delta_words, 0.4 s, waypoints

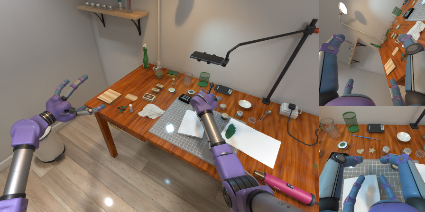R 305 676 747, 40 64 65, 37 54 -76, 76, tips 0 -48 179, 47 0 179, 0 47 179, -47 0 179. L -371 489 617, 43 7 90, 83 37 -43, 195, tips 0 110 179, 110 0 179, 0 -110 179, -110 0 179. Camera 786, 0 68 74, 100 0 0

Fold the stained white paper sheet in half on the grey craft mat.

R right 44 up 46 near 70 cw 1 open 24t500488500i513500500m500513500r486500500 L right 0 tipaway 0
